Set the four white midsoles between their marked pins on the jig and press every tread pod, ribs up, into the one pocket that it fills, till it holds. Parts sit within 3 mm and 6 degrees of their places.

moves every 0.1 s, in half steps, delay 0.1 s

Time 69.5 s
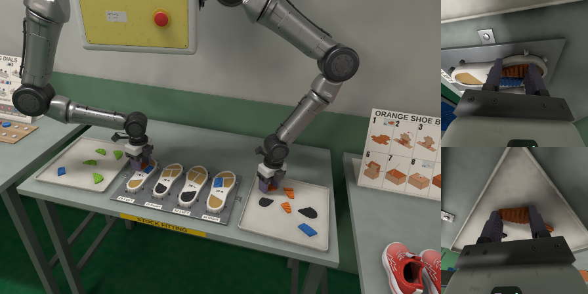C533 R554687470500600500583500556049e590567476 L432681490500600500551500586043e355608482

L502510499501500502507
L502502499
L502500499
hold
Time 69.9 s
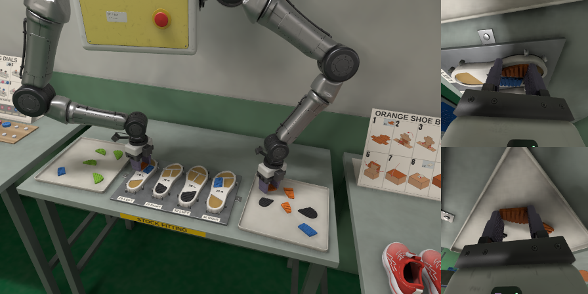C533 R554687470500600500583500556046e590567476 L432681490500600500550500586043e355609482

hold
hold
hold
hold
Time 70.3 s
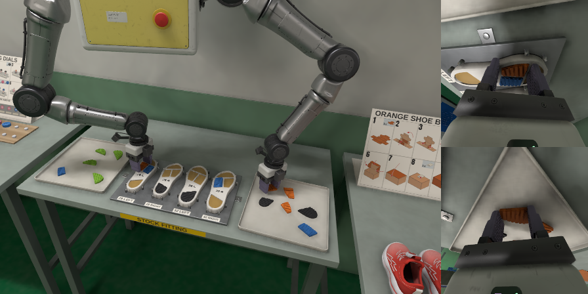C533 R554687470500600500583500556046e590567476 L432681489500600500551500586052e355609481

hold
hold
R500486500 L500486500
R498470501500498500500 L497472503
R491444499500492500500 L488468509
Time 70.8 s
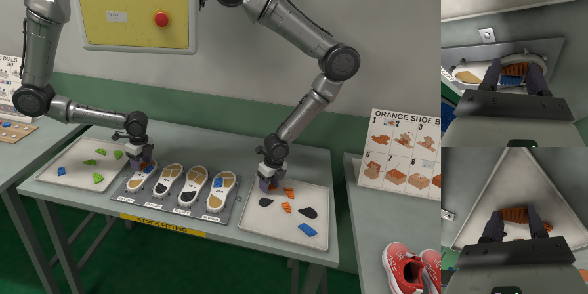C533 R554685470500600500583500556046e590567476 L432679489500600500550500586050e355608481

R478432499500484500500 L471472519500498500490
R457440499500468500500 L443480536e445476524
R434460500500452500500 L417488551e427464535
R418480502501440502500 L394494566e416452537
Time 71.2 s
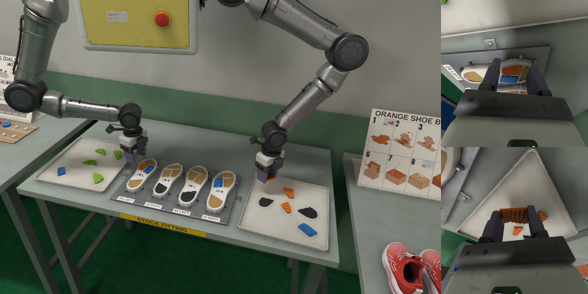C533 R548673469500600500573500569046e594559478 L424674494500600500550500587045e348605483

R413492500500436500500 L387498569e415442535
R410500498500434500500 L385504571500498500500e419438534
R411502500500434500500 L385508571e429440532
R416506498501436502500 L391514569500498500500e440444528
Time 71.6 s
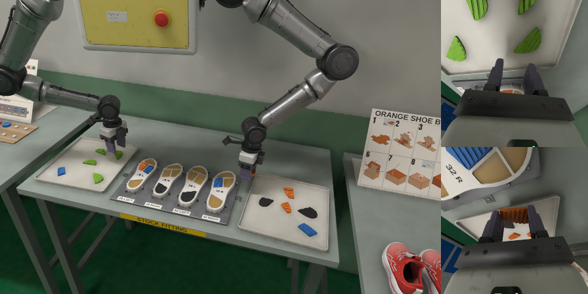C533 R531671470500600500535500594046e590567479 L401674509500600500549500587040e331595490

R427508499500444500500 L405516560e455452523
R446510498500458500500 L431518544e472468517
R466508500500474500500 L457518528
R487504498500488500500 L481512513
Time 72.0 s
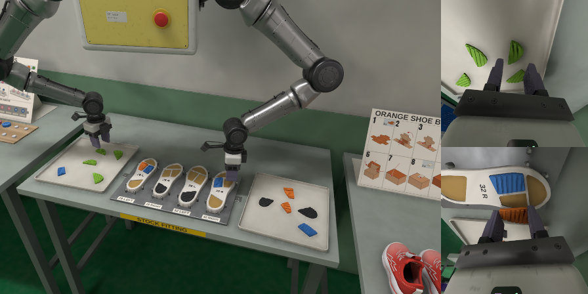C533 R517673469500600500500500600046e583579482 L384677520500600500549500587040e322585495

hold
hold
hold
R501520502 L501518497
R501536502e486518507 L501534497
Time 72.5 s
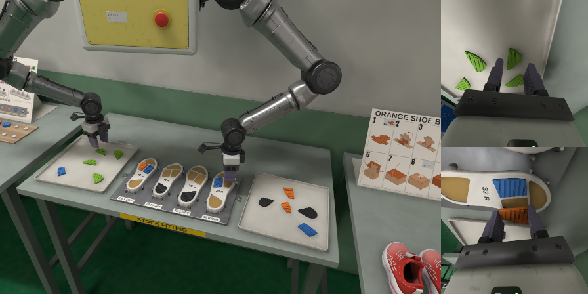C533 R516673469500600500497500600046e582580482 L382678521500600500549500587040e321584496

R501536502 L502538499
R501522502 L502530499
R500514500 L502522499
R499512498 L499514498500500500472
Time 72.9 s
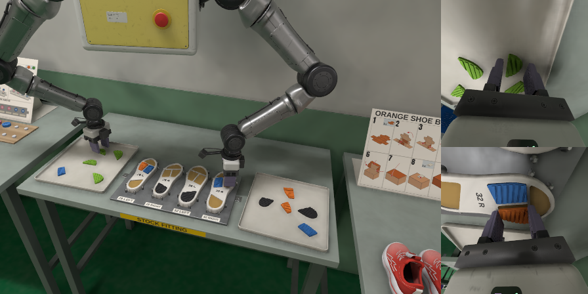C533 R516679470500600500497500600047e579583483 L382685521500600500549500587040e324587496

R500512500 L498506501
R500514500
R500516500
R500518500
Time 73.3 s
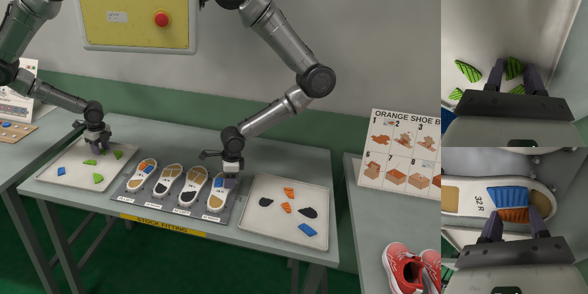C533 R516681470500600500497500600050e578584483 L383687521500600500548500587039e325588495

hold
R498516501500500500510
R498508501500500500508
R498500501
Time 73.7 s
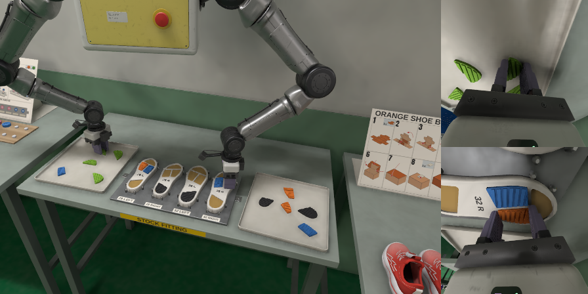C533 R516681470500600500497500600050e578584483 L383687521500600500549500587025e325588495

R498498501
R500498500
hold
hold
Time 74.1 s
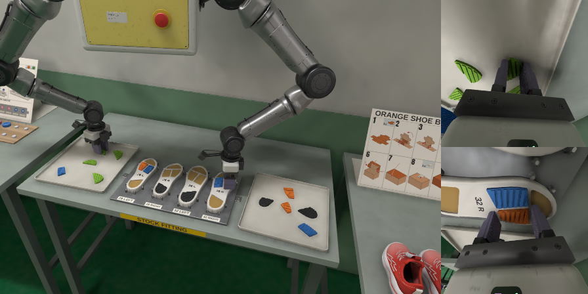C533 R516681470500600500497500600058e578584483 L382687521500600500548500587025e325588495

hold
hold
R500486500 L500488500
R502474499 L502470499
R508468497500494500500 L515446495
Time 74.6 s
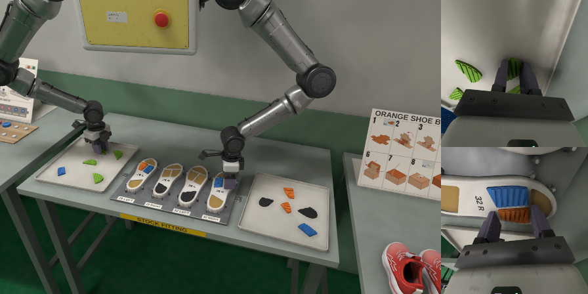C533 R516680470500600500497500600058e579584483 L383686521500600500549500587025e325588495

R518472491500488500493 L533430486e485484501
R537478480500474500500 L565440474
R555486470500462500500 L593460464500502500500
R570494464500452500500 L620480450
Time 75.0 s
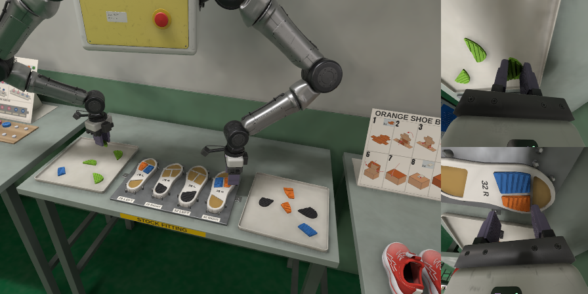C533 R519674468500600500488500599058e583579483 L389674518500600501549500587025e323586495

R575500460500448500500 L628490447500502500500e581570488
R575504460500446500500 L630498449500502500500e593572487
R574508463500448500500 L629502451500504500500e601566485
R570512464500452500500 L622506449e601558480
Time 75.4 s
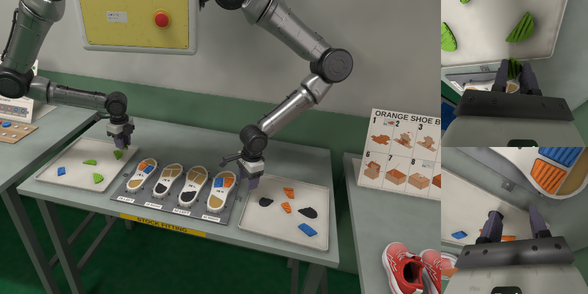C533 R534674460500600500454500589051e588571483 L414671508500600500550500587025e338599492

R564518466500456500500 L609508454e593546481
R546520475500466500500 L580510467
R527516486500480500500 L548508480500502500500
R509510495500490500500 L520506491
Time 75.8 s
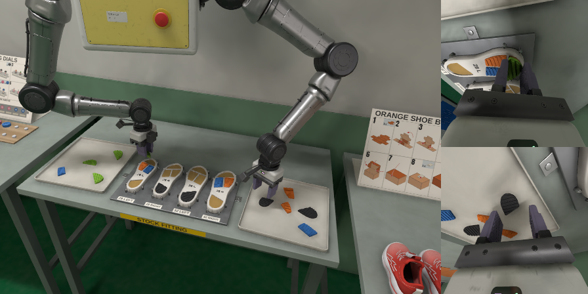C533 R547677453500600500429500570051e590568482 L436673499500600500551500586025e357609488

hold
R500500500500500500500
hold
R500504500 L500502500
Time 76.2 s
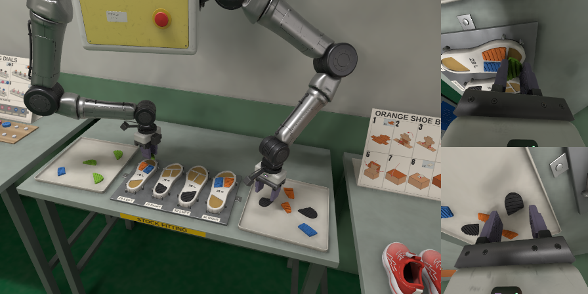C533 R548678453500600500426500567051e590568482 L439673498500600500552500586025e360610487

R499518498 L500512500
R500532500 L497524499
R500536500e483528506 L497528499
R500530500 L500522500
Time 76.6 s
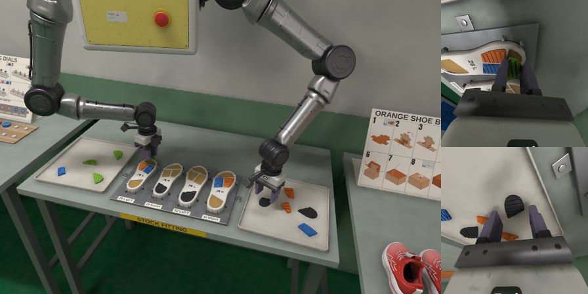C533 R549682452500600500426500567051e588571482 L439676498499600500552500586025e360610487

R500522500 L502516499
R500514500500500500472 L500512500
L500508500
R500502500 L500504500500500500510
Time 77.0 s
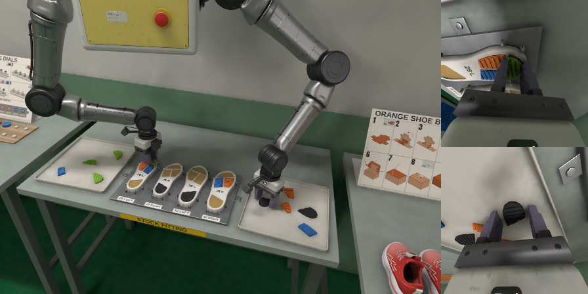C533 R549686452500600500426500567051e586574483 L438680497500600500552500586026e361611487

L500502500500500500508
hold
hold
hold
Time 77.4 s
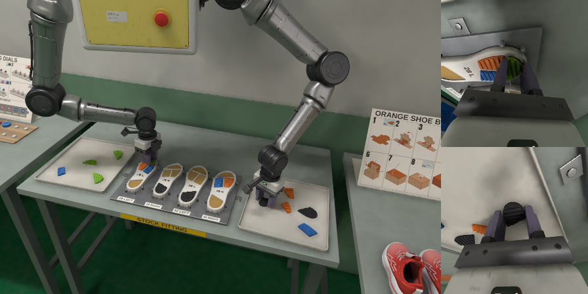C533 R548687453500600500426500567037e586575483 L438680498500600500552500586029e361611487

L499502498
hold
L499496498
L503490501
L509488512
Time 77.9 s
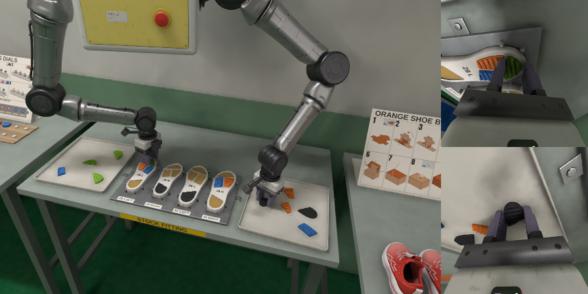C533 R549687453500600500426500567035e586575483 L439680498500600500552500586035e361611487

L516492522e511504519
L516500522
L511508513
L504514505
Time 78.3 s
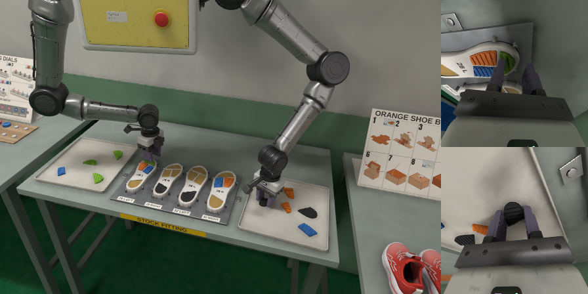C533 R549687453500600500426500567035e586575483 L441678501500600500552500586035e363611490

L501518502
L501516502
L500520500
L501520502
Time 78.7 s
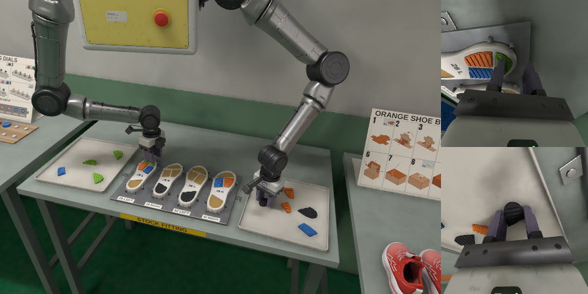C533 R548687452500600500426500567035e586575483 L442680501499600499552501585035e364612490

hold
hold
R502486499 L500502500
R500470500 L498486501503500497522
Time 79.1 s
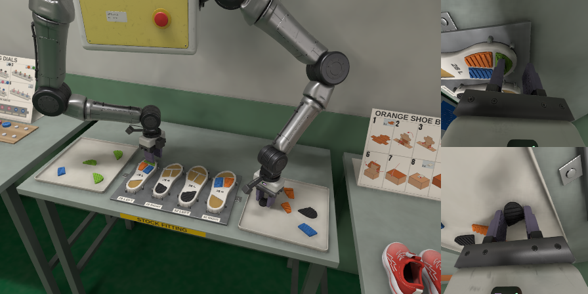C533 R548687452500600500426500567035e586575483 L442680501499600498552502585035e365612490

R488444502 L489472500503506497500
R463430505500496500500 L473466497502516499500e464486513
R431438508500492500500 L447474489502532499500e442478523
R398460511501488502500 L424484485500548500500
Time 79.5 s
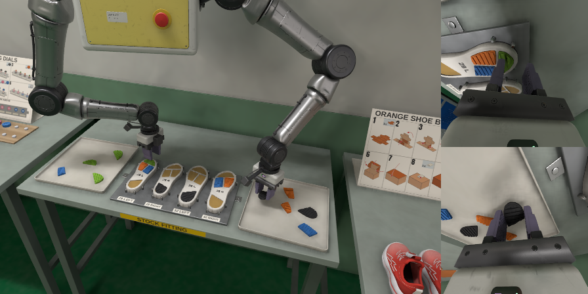C533 R546677453500600500426500567035e589569483 L439676501500600500556500583040e360611490

R371480513501486502500 L404492482500558500500
R361490514500484500500e442582515 L397496480500564500500
R359496515500484500500e425592516 L395498481500566500500
R357500518500484500500e416594515 L395500481500566500500
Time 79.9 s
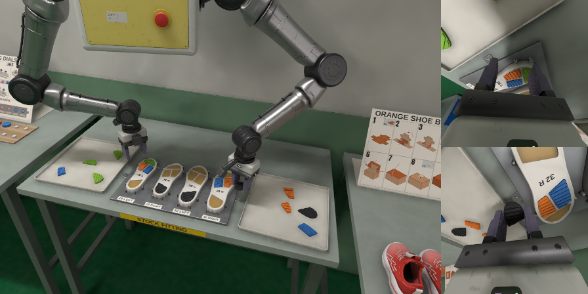C533 R522671455500600500420500559035e583579485 L422673497500600500583500556057e344603495

R357500516500484500500e406590511 L394500479500566500500
R359500515500484500500e398584511 L396500478500566500500
R361500514500484500500e391578510 L395500481500566500500
R361500516500484500500e384572510 L395502481499566503500
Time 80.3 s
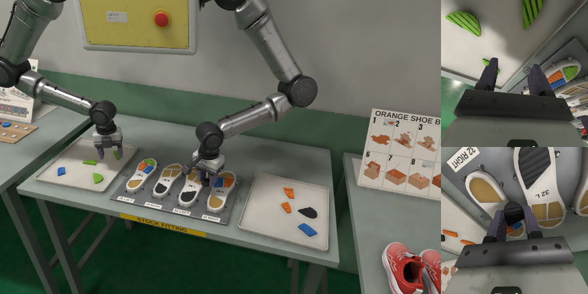C533 R493671458500600500413500550035e564597488 L400673493500600500599500511057e328590500

R359500515500484500500e378564510 L394502479499566503500
R361500514500484500500e374552510 L396502478500566500500
R361502514500484500500e371542508 L397506480500566500500
R363504516500486500500e371532508 L397508480500564500500
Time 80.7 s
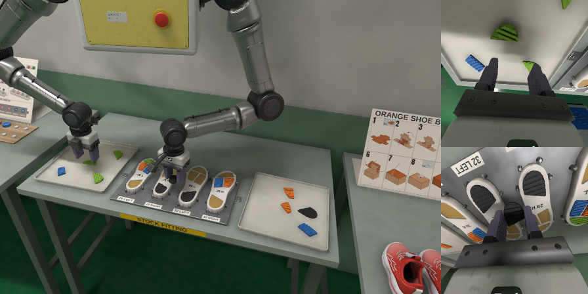C533 R464671461500600500408500539035e539610490 L379673489500600500594500465057e316577502

R369506515500486500500 L404512482500560500500
R383508512500486500500 L412516481500554500500
R414508510499490503500 L438520486500542500500
R449508506499494503500 L461518493500526500500
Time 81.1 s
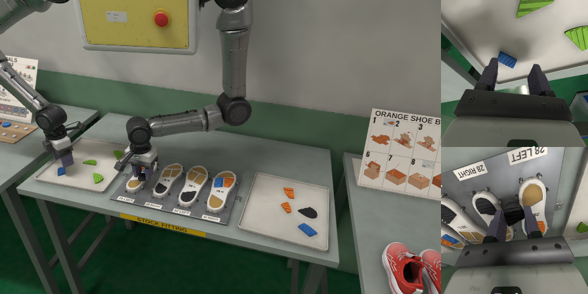C533 R438672465501600500404501530035e514615491 L359676485500600500570500429057e310567501

R480506503 L486512497500512500500
hold
L499500498
hold
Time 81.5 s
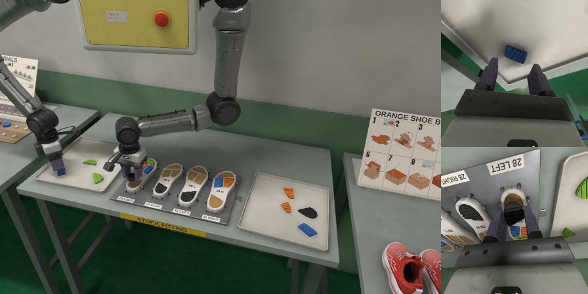C533 R430673465500600500404500527035e507616491 L354678484500600500561500421057e309566501

hold
hold
R501518502 L503518501e510514509
R503536501500502500500 L504534501500498500500e517528511
R503536503 L505538502
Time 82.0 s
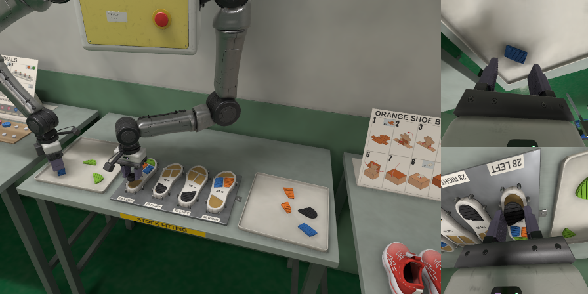C533 R431674465500600500404500527035e507616491 L354679484500600500561500421057e310567502

R500524500 L502530499
R498514501 L498520501
R498510501 L500514500500500500472
R500512500
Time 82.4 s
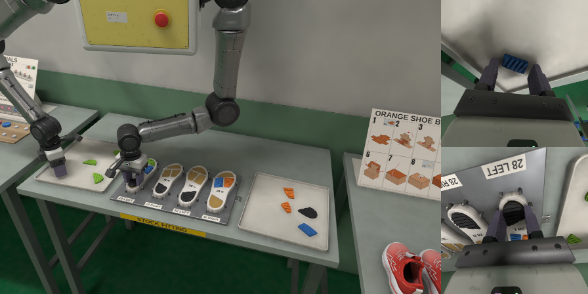C533 R431680466500600500404500528036e507616490 L354686484500600500562500421057e313572503

R500514500
R500516500
R502520499
hold
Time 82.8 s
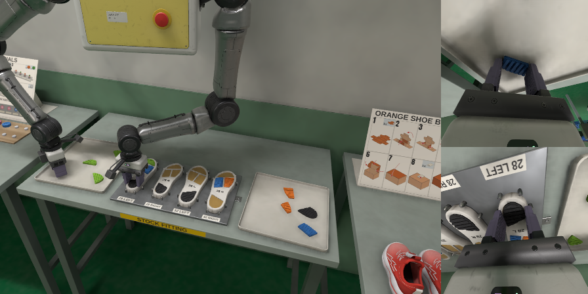C533 R431681466500600500404500528038e506616490 L355687484500600500562500421044e313572503

R500516500500500500510
R500508500500500500508
R500500500
R500498500
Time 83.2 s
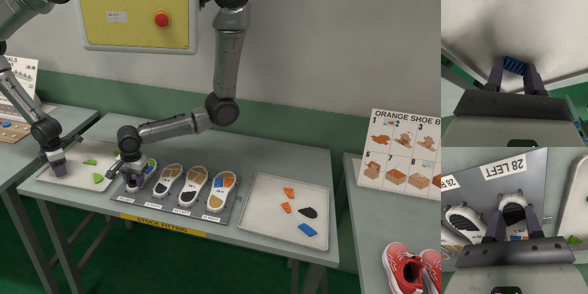C533 R431681466500600500404500528038e506616490 L355687484500600500562500421040e313572503

L500500500
hold
hold
hold
hold
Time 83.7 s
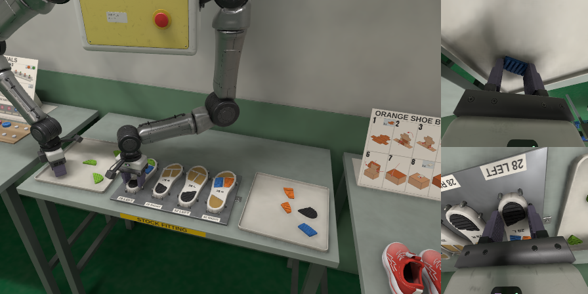C533 R431681466500600500404500528046e506616490 L354687484500600500562500421040e313572503

R500486500 L500486500
R502474499500502500518 L502470499
R515468499500506500500 L510446498
R534470500500510500500 L525432499500504500500
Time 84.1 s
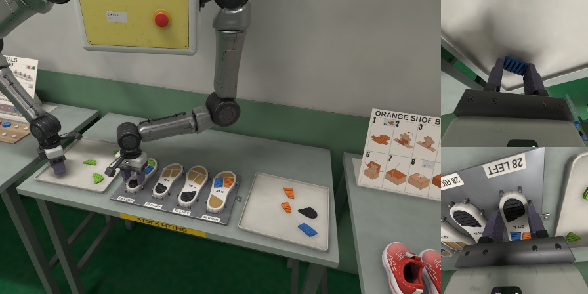C533 R431678466499600500404499529046e507616490 L355683484500600500562500421040e312570502

R568478501499520498500 L548440498500508500500
R597488499499528498500 L571460498500510500500e511514517
R623496498500536500500 L590480497500512500500
R633498499500538500500 L597490499500514500500
